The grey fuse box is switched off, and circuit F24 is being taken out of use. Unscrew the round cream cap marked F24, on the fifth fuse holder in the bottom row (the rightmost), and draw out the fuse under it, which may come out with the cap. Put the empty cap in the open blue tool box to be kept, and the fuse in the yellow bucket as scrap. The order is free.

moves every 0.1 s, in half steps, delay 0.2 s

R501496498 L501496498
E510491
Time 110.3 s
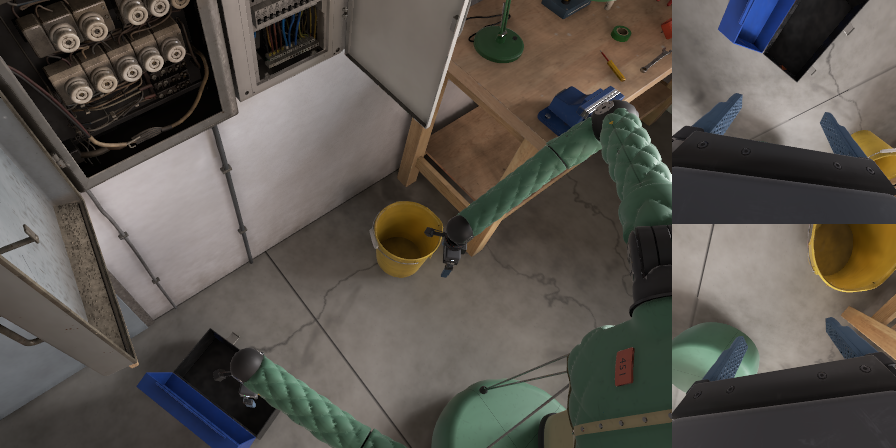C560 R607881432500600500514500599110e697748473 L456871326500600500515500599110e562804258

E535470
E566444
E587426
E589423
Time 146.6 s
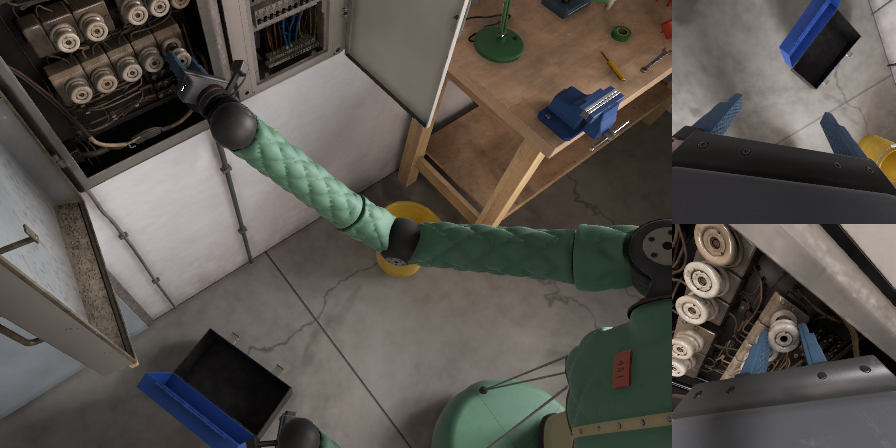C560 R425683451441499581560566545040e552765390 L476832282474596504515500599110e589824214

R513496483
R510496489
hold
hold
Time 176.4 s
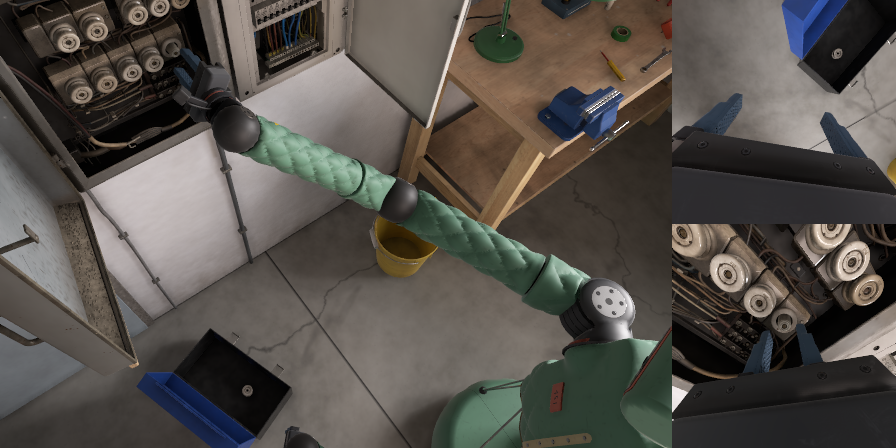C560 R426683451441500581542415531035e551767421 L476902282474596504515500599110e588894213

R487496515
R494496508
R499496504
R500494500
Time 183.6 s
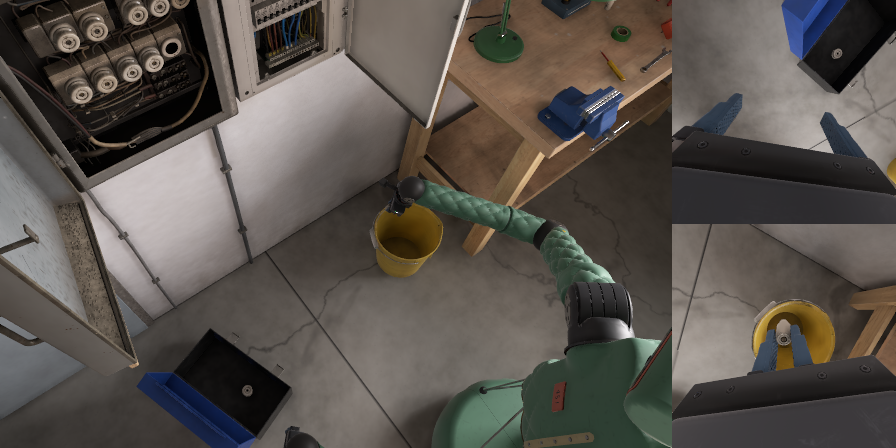C560 R568899493484597520530485594020e696863446 L476902282474596504515500599110e588893214

R565584517477510483500
R564580516477510483500
R552562513480508486500
R537542509487506490500
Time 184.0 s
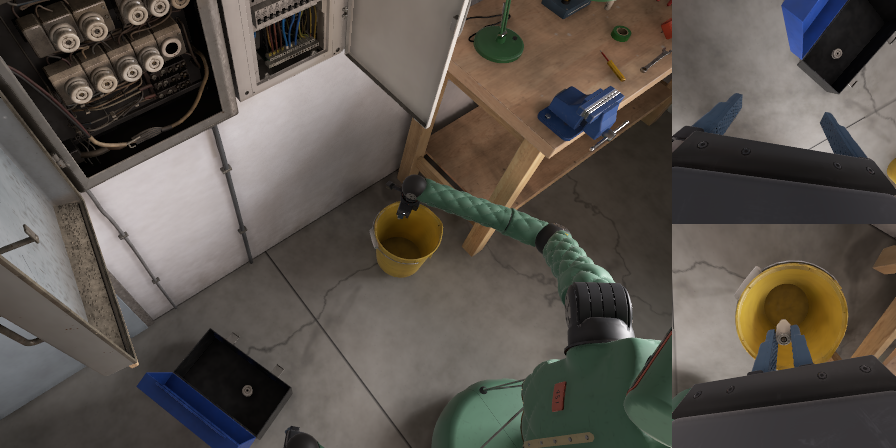C560 R582918497498600503536498593020e698865443 L476902282474596504515500599110e588893214

R518520504494504494500
hold
R501494499500500500500
hold
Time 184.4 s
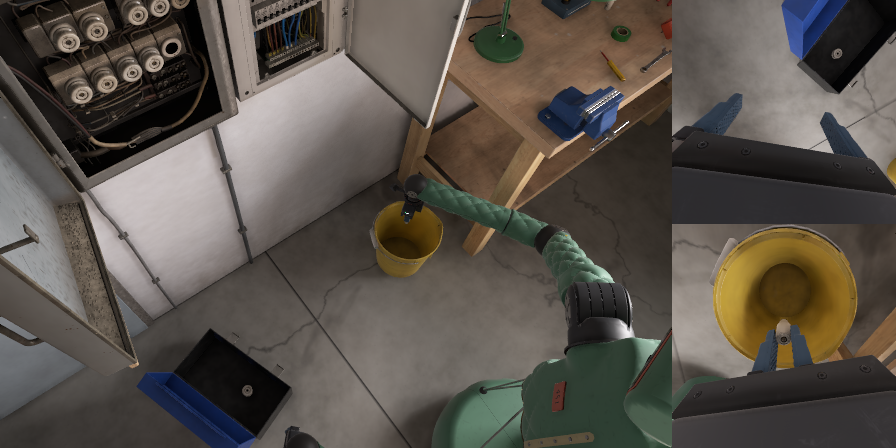C560 R587925498503600497539502592020e698865443 L476902282474596504515500599110e588893214

R500500500
R499520499
R499546499
R499572499
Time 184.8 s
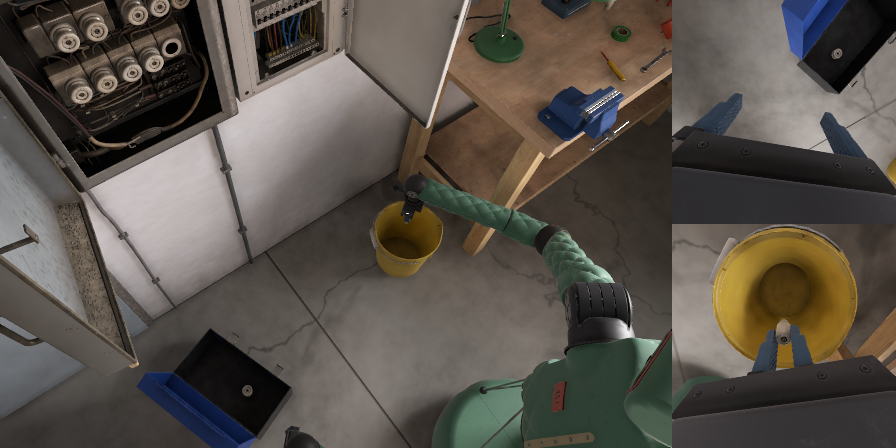C560 R587926498503600497539502592020e698866443 L476902282474596504515500599110e588893214

R499584499
R497590497
R497592497
R499590499
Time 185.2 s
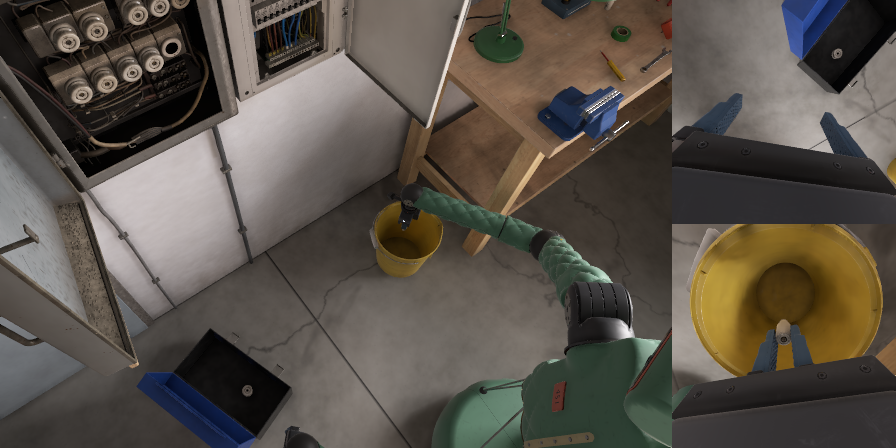C560 R586942498503600496539502592020e695869440 L476902282474596504515500599110e588893214

R499588499
R500590497
R497592497
R497590497
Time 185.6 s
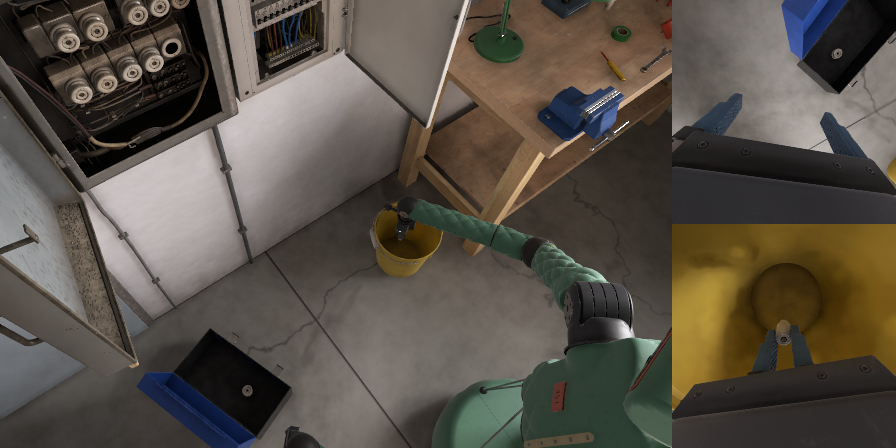C560 R586963498503600496539502592020e689874436 L476902282474596504515500599110e588893214

R497590497
R496588499
R497588497
R500564500
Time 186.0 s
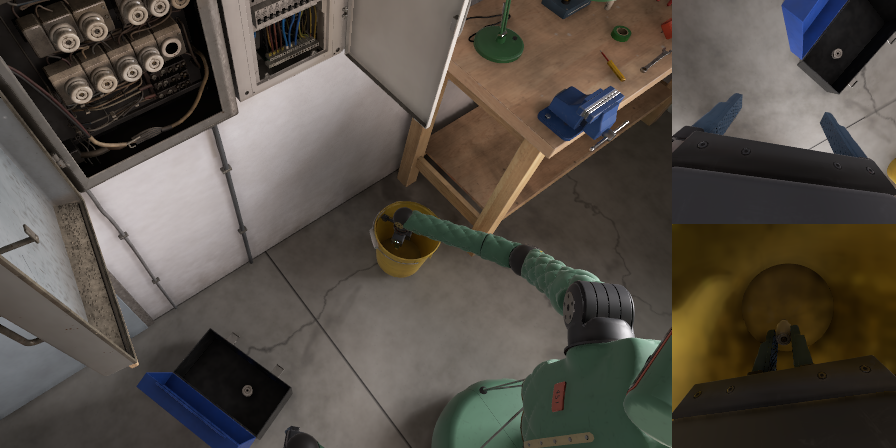C560 R585985497503600496539502592020e679880432 L476902282474596504515500599110e588893214

R500536500
R500512500
R501500499
hold
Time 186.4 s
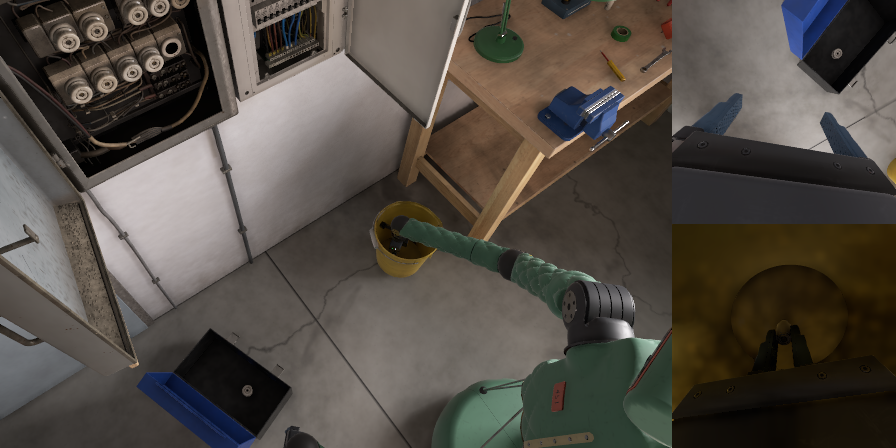C560 R585998497503600497539502592020e669883428 L476902282474596504515500599110e588893214

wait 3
R499494501
R499494504
hold
hold
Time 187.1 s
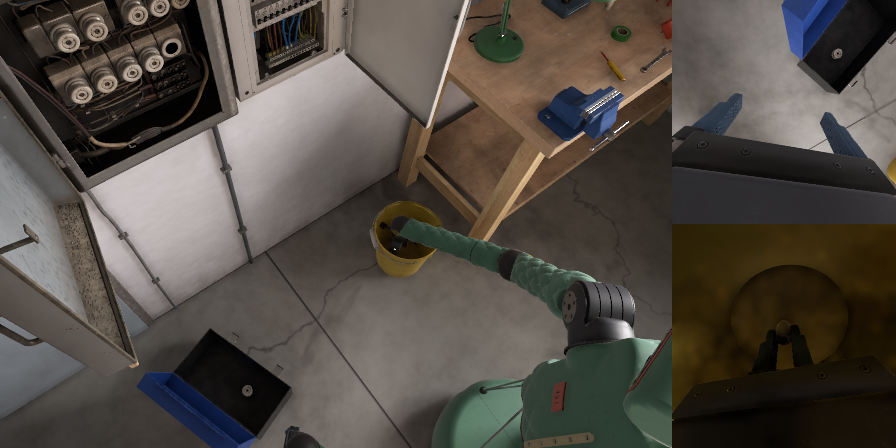C560 R585998497503600497539502592020e669883428 L476902282474596504515500599110e588893214

hold
R500500500
R500504500
R499504499
R500504500
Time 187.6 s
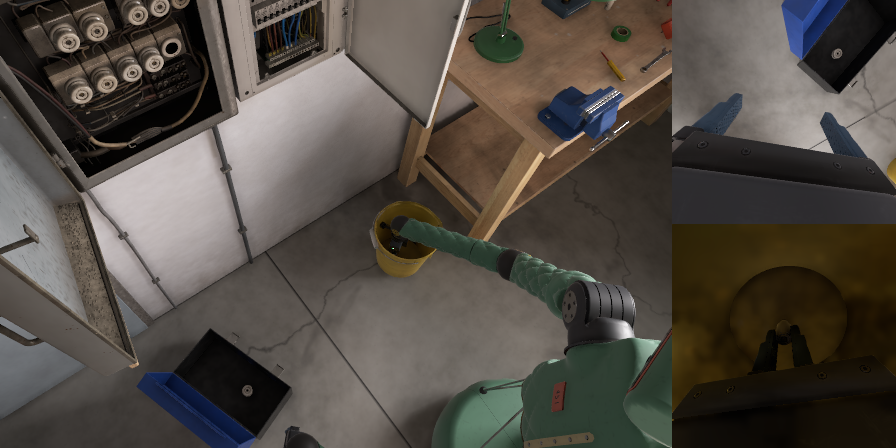C560 R585998498503600497539502592020e669883429 L476902282474596504515500599110e588893214

R501504501
R501504499
R501504499
R500496500
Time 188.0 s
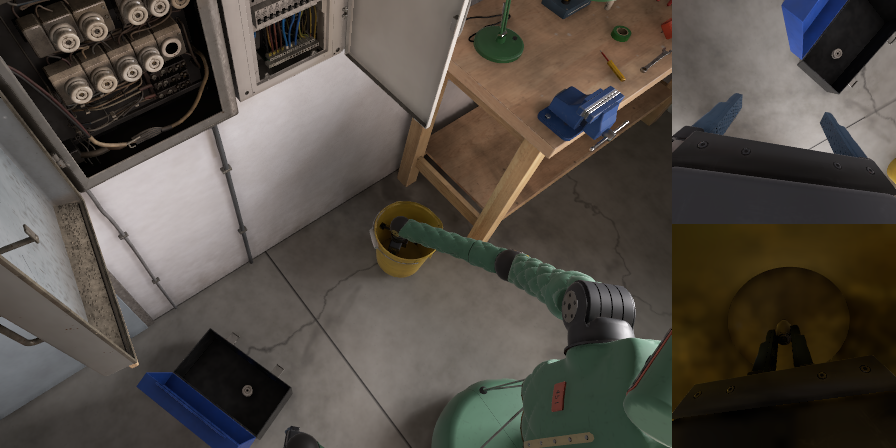C560 R585999498503600497539502592020e667883428 L476902282474596504515500599110e588893214

hold
hold
hold
hold
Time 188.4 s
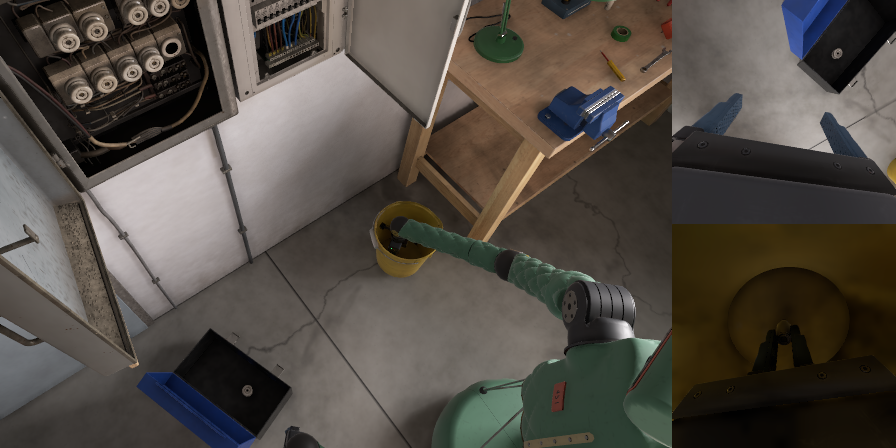C560 R585999498503600497539502592020e667883428 L476902282474596504515500599110e588893214

R501496499
R501496499500500500526
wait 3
R500490500
R500468500
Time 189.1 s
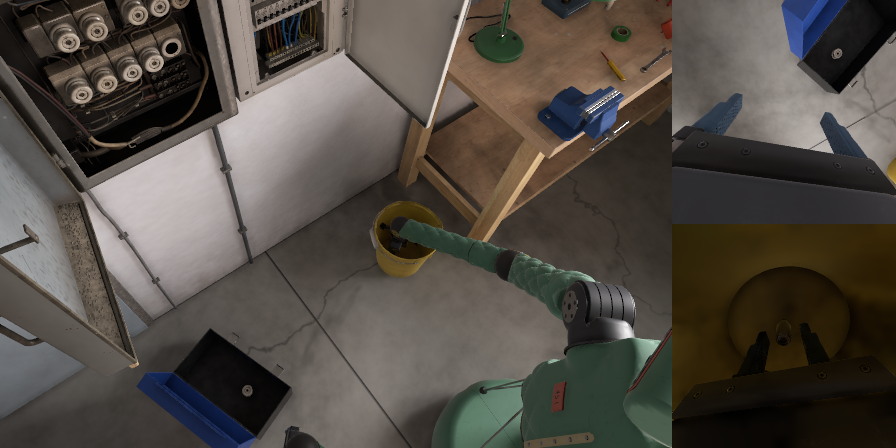C560 R585999498503600497539502592046e667883428 L476902282474596504515500599110e588893214

R500440500
R500414500
R501398499
R500388500
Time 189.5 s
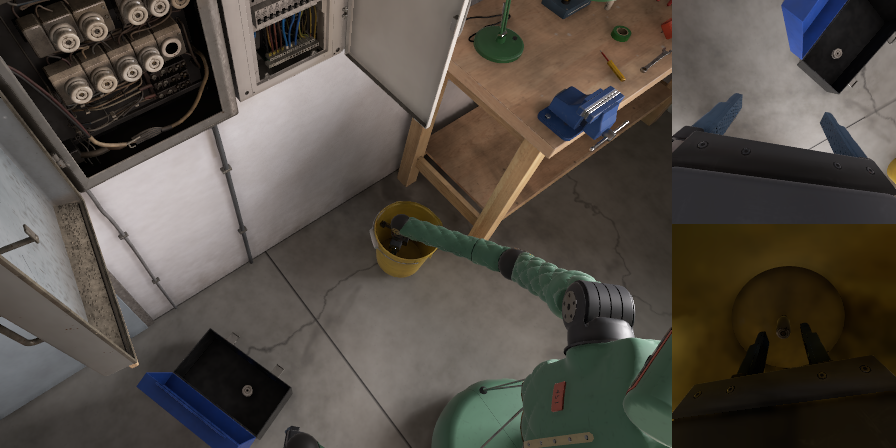C560 R585991498503600497539502592046e675881430 L476902282474596504515500599110e588893214

R500390500500500500507
R500388500
R500386500499500501524
R501390499
